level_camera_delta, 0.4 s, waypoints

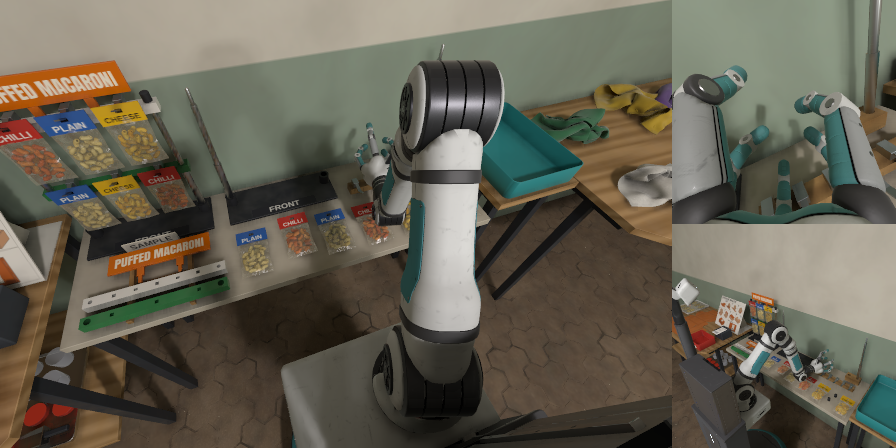R 118 577 733, -6 0 100, 31 95 1, 107, tips 0 -75 147, 33 -11 147, 21 28 147, -44 61 146, -27 -9 147. Base. Camera 718, 0 79 61, 100 0 0

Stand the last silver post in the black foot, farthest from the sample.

R647501556500522500501t500500500i500500500m500500500r500500500l500500501 B500500500
